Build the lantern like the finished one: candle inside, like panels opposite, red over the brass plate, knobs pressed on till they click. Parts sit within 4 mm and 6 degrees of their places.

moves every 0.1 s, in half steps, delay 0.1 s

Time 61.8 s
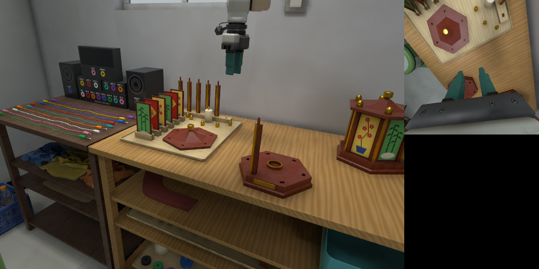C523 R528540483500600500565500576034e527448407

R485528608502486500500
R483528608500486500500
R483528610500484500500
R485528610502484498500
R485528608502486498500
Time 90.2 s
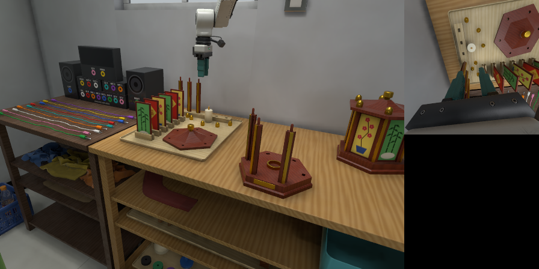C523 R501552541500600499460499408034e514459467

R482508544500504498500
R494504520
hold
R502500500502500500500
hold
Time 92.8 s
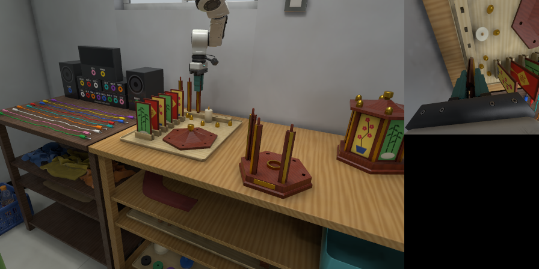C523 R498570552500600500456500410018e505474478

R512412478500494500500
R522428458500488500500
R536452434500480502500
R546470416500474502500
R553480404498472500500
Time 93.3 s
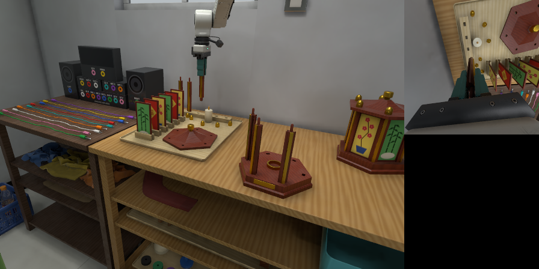C523 R502552543500600500464500407018e513459468

R553484402498472500500
R553484402500472500500
R553484402500472500500
R553484402498472500500
R551484402498470500500
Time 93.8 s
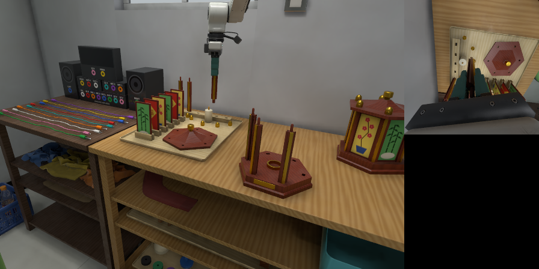C523 R516547518500600500489501401018e524451444

R553484402500470500500e515486402
R553484402500472500500e511492396
R553484404500472500500e505492400
R551484404498472500500e497486406
R553492402498472500500e494490410
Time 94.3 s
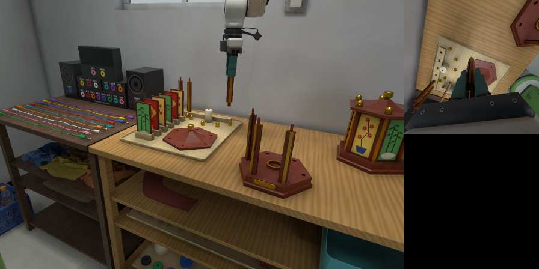C523 R530543492501600500516500401018e527448417

R553500402500472502500
R553506402500470502500
R551514402500470500500
R553516404498472498500
R553518402498472500500
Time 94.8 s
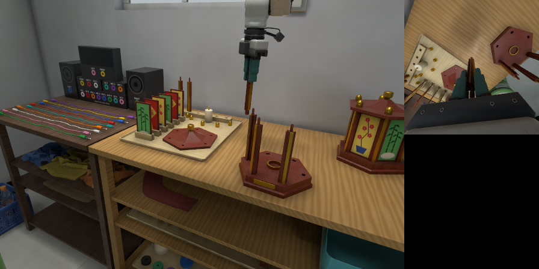C523 R543543465500600500541500409018e524448394

R553518402500470500500
R553518402500470500500
R553516404500472500500
R553518404500472500500
R551518404500470498500
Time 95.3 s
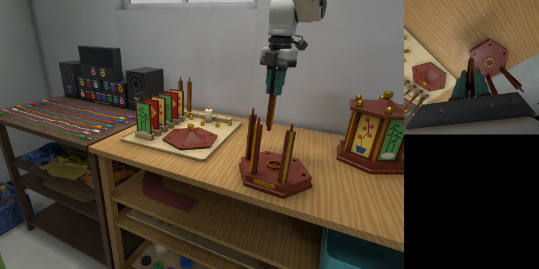C523 R558548439500600500563500423018e519452377

R551516404500470498500
R551518404500472500500
R549520408500472500500
R542524426500478500500
R530528446500484498500
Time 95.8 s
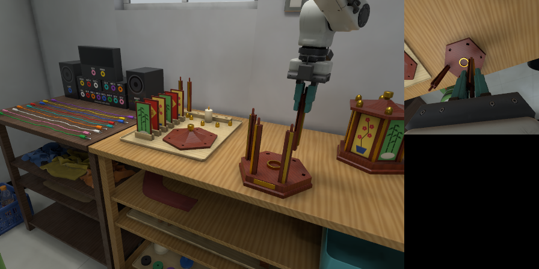C523 R571553414500600500581500442018e513460366

R516528472
R506520490498496500500
R500510500
hold
R500500500
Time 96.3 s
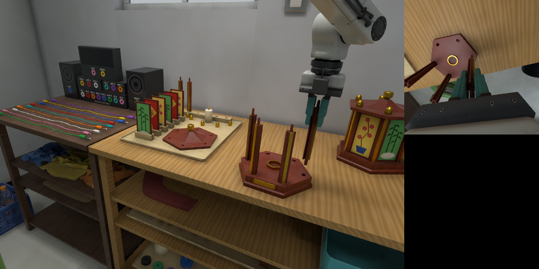C523 R575559407500600500586500448018e513465366

hold
hold
hold
R500506500
R500514500
R500526500
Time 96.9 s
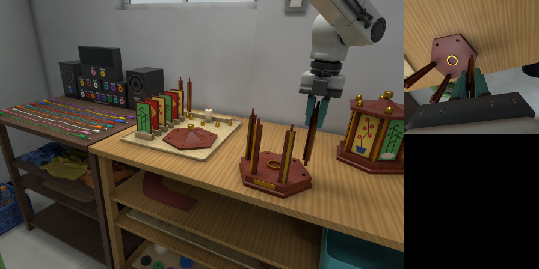C523 R575560407500600499586500448018e513465366

R502532498
R500534500
R500530500
R500528500
R500526500
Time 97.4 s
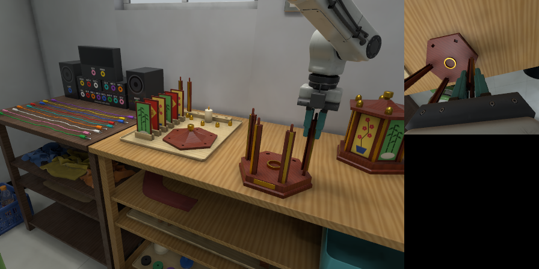C523 R575568406500600499586500448018e514470367

R500518500
R500512500
hold
hold
R500502500500500498516
R500500500
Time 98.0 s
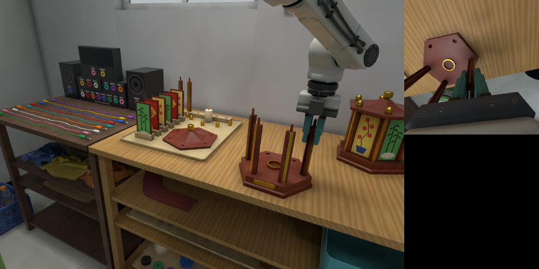C523 R575572406500600499586500448018e514473368

hold
hold
hold
hold
hold
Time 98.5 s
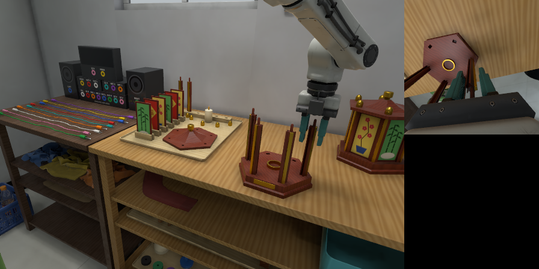C523 R575572406500600499586499448034e514473368

hold
hold
hold
hold
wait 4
R500484500
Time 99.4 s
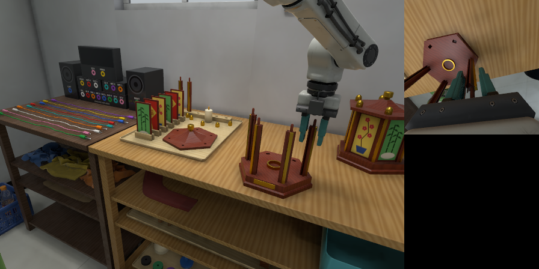C523 R575572406501600499586499448034e514473368

R500464500
R500436500
R498414500
R496404506502502502500
R490410516502506502500
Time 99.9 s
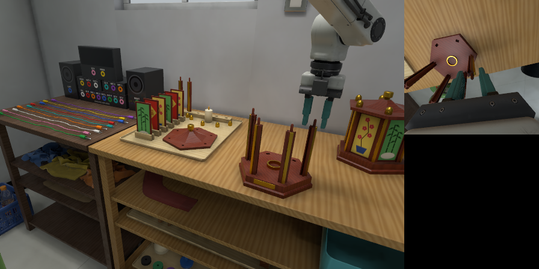C523 R575557407501600500585499448034e513465366

R476432540500512500500
R460456562500518500500
R450478582500522500500
R446486590500526500500
R443490594500526502500
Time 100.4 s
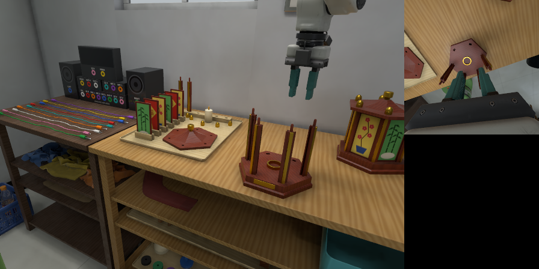C523 R567544422501600500577499436034e513452366

R443490592500526502500
R445490592500526500500
R443490594500526500500
R443490594500526500500
R443490592500528500500
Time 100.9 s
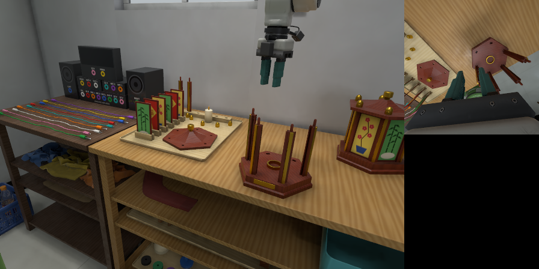C523 R552541446500600500560499420034e519446378

R445490592500528500500
R445490592502526500500
R445490594502526502500
R443490592500526502500
R443496594500526500500
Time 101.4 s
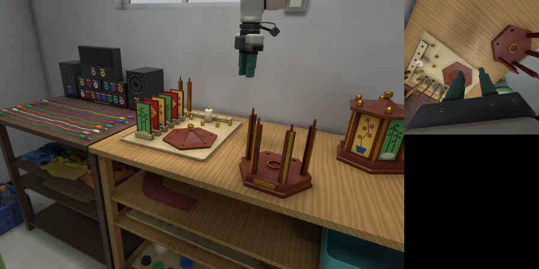C523 R537539471500600500538500408034e524443396

R443502592500526500500
R445510592500528500500
R445516592500528500500
R445520592500526500500
R445520592502526500500
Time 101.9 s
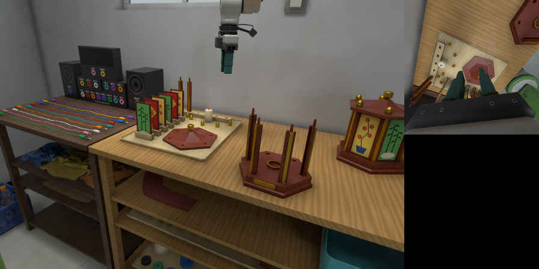C523 R522541496500600499515499401034e527444421

R445520592502526500500
R445520590500526500500
R445520590500526500500
R445520590500526500500
R445520592500526500500
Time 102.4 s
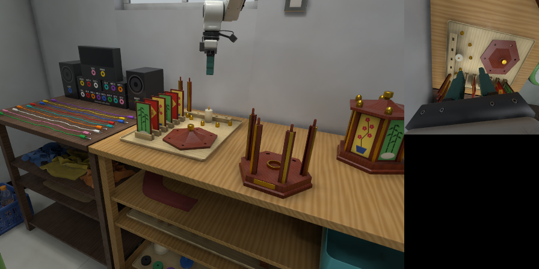C523 R508547521500600499491499400034e523450446

R445520592502526498500
R443520590502526498500
R444520590500526500500
R446520588500526500500
R450518582502524500500
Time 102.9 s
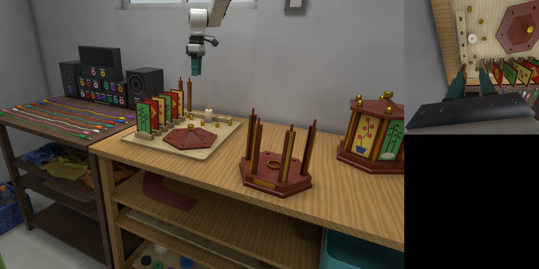C523 R494552545500600499467499406034e512458470

R462512560502516500500
R476508538502510500500
R490502518
R496500508500502500500
hold
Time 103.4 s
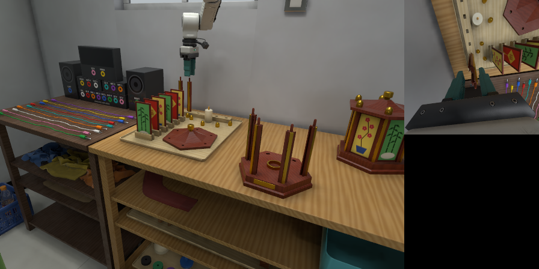C523 R486555557500600500456500410034e502463482

hold
hold
hold
R500508498
R500520498
R500540498
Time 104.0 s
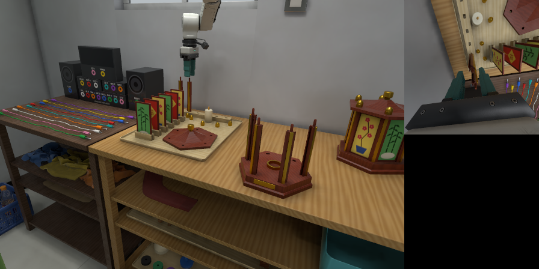C523 R486556557500600500456499410034e501464483

R500554500
R500562500
R500560500
R498548498
R498530498502502500475
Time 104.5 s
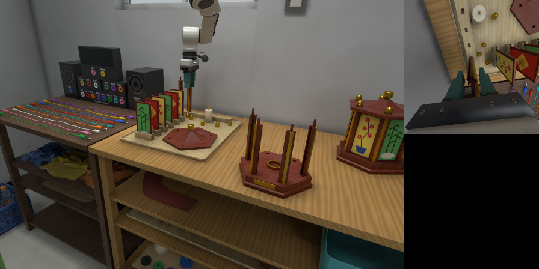C523 R486571557500600499456499410034e499473484

R500514500
R500506500
R500502500
hold
hold
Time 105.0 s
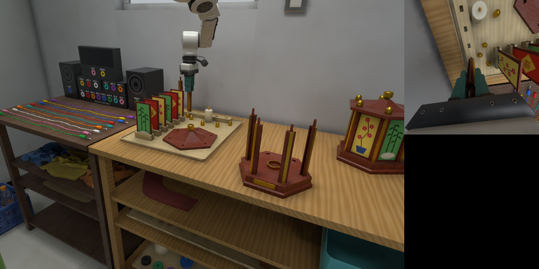C523 R486574557500600500456500410019e498476484

hold
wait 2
R500484500
R500464500
R500434498
R502414496500498500500
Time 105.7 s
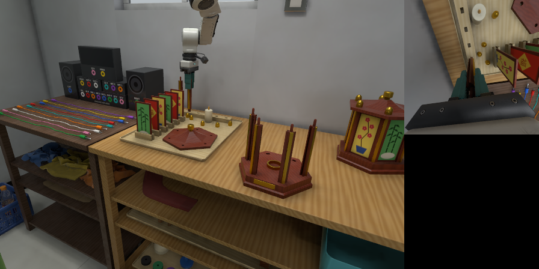C523 R486569557500600500456500410018e499474484

R510414486498492500500
R518430472498484500500
R532454454500474500500
R542472440500468500500
R548484434500464500500
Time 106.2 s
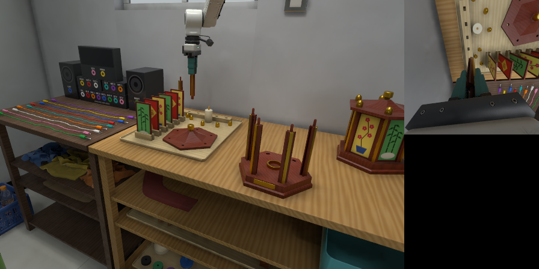C523 R491551549500600500469500405018e507460477

R548486434500462500500
R548488432498460500500
R548488432498462500500
R548488432500462500500
R548486432500462500500
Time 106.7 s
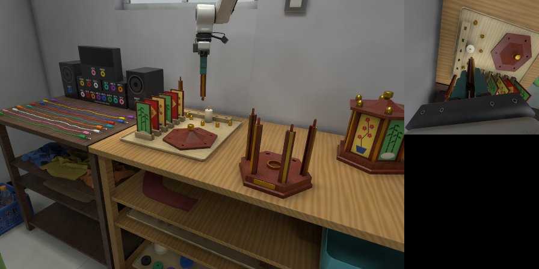C523 R504548531500600500503500400018e518454460

R548486432500462500500
R548488432498462500500
R548488432498462500500
R548486432500462500500
R548486432500462500500
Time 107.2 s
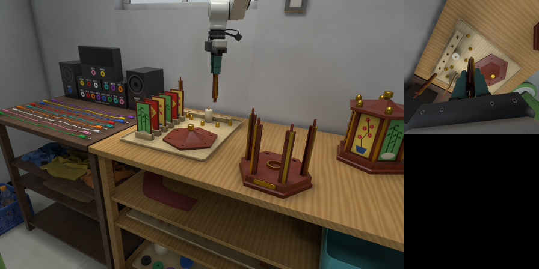C523 R516545513500600500538500407018e525450441

R548488432500462500500
R548488432500462500500
R548488432500462500500
R548492434498462500500
R546500434498462500500
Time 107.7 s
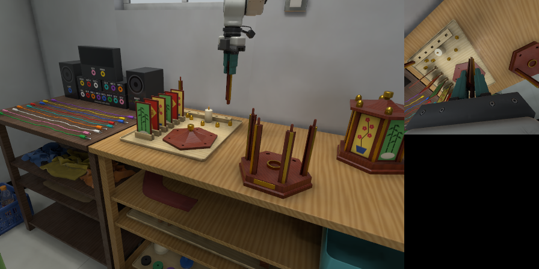C523 R529542495500600500567500426018e527448422

R548506432500462500500
R548510432500462500500
R548512432500462500500
R546514434500460500500
R548514432500460500500
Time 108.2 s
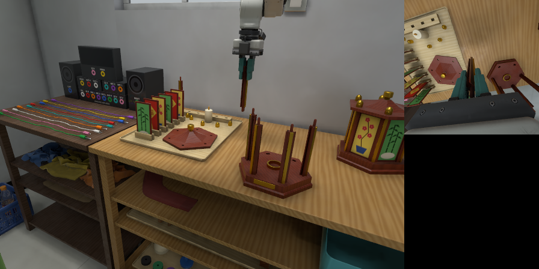C523 R541544477500600500589500454018e527449405

R548514432500462500500
R548514432500462500500
R546514434500462500500
R548512434500462500500
R548512432500462500500
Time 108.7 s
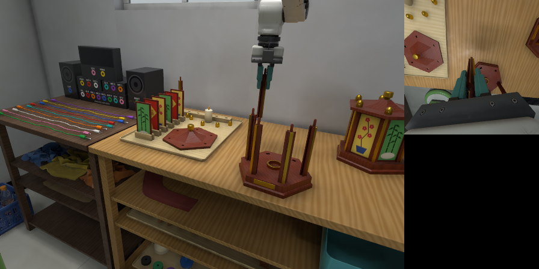C523 R554548459500600500599500487018e524454391

R548514432500460500500
R548514432500460500500
R548512432498462498500
R546512434498462498500
R546514434500462500500
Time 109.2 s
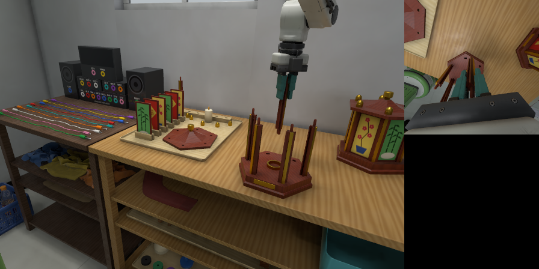C523 R566551441500600500597500522018e521458381

R544516436500464500500
R536522448500470500500
R526528464500478500500
R514526480500488500500
R506518494
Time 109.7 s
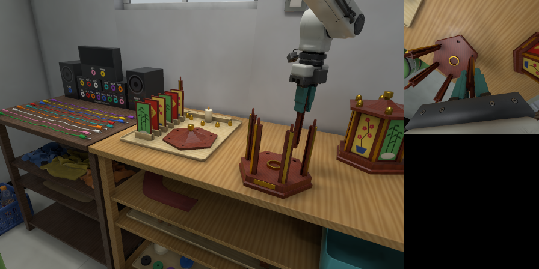C523 R575557427500600500588500547018e519465377

R500510500
hold
hold
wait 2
R500506500
R502514500
